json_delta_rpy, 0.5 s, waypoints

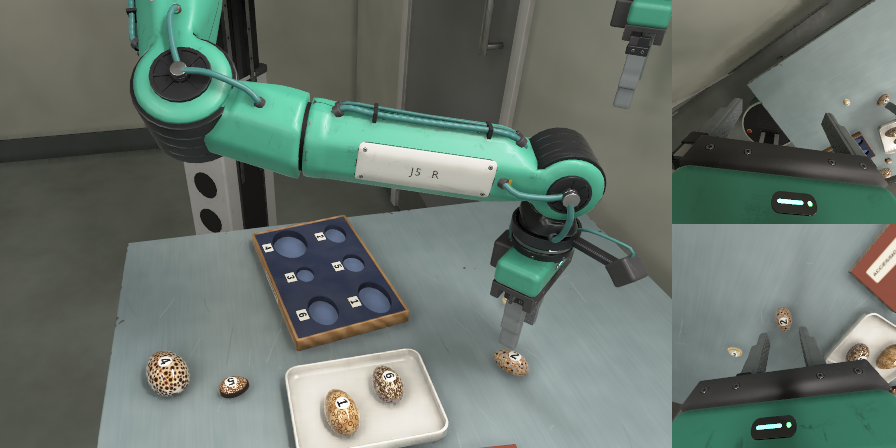R 625 -362 922, -1 0 -100, -17 -99 0, 41. L 652 -14 1108, 0 0 -100, 0 -100 0, 110. Camera 682 -892 1412, -41 71 -58, 87 50 0

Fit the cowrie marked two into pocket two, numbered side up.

{"right": {"position": {"x": 3.2, "y": -0.6, "z": -52.6}, "rotation": {"roll": -0.1, "pitch": -0.2, "yaw": -1.6}}, "left": {"position": {"x": -1.1, "y": 0.0, "z": 0.7}, "rotation": {"roll": 0.0, "pitch": -0.1, "yaw": 0.0}}}
